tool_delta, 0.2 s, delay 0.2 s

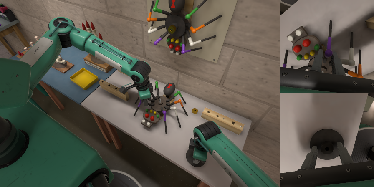R 186 777 281, 0 100 0, -34 0 -94, 48. L -34 697 530, 3 100 1, -23 -1 97, 21. Base. Camera 801, -6 76 64, 100 8 0

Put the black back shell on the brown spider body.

R500499501500500500452 L522509452500500500519 B500500500
